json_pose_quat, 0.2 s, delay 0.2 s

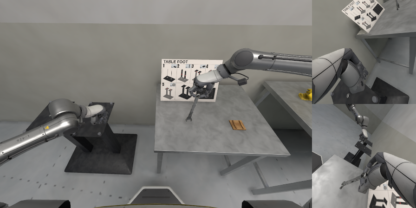R 558 -213 987, 0 6 -100, 12 99 6, 8, tips 17 35 122, 18 69 124, 7 48 68, -11 47 60. L 504 300 837, 0 0 -100, -82 57 0, 0, tips 22 -47 87, 19 -51 134, 6 -47 80, -11 -43 72. Base. Head 0 48. Camera 134 1 1403, 67 0 -74, 0 -100 0
{"right": {"position": [0.558, -0.213, 0.987], "rotation": [0.000, 0.059, 0.998, 0.029], "gripper": 0.008, "thumb": [0.017, 0.035, 0.122], "index": [0.018, 0.069, 0.124], "middle": [0.007, 0.048, 0.068], "ring": [-0.011, 0.047, 0.060]}, "left": {"position": [0.504, 0.300, 0.837], "rotation": [0.000, 0.462, -0.887, 0.001], "gripper": 0.000, "thumb": [0.022, -0.047, 0.087], "index": [0.019, -0.051, 0.134], "middle": [0.006, -0.047, 0.080], "ring": [-0.011, -0.043, 0.072]}, "base": [0.000, 0.000, 0.000], "head": [0.001, 0.837]}

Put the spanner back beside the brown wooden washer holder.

{"right": {"position": [0.557, -0.213, 0.988], "gripper": 0.000, "thumb": [0.027, 0.053, 0.116], "index": [0.022, 0.051, 0.115]}, "left": {"thumb": [0.022, -0.047, 0.086], "index": [0.018, -0.051, 0.135], "middle": [0.007, -0.047, 0.081], "ring": [-0.011, -0.043, 0.073]}, "base": [0.000, -0.126, 0.008], "head": [-0.001, 0.836]}
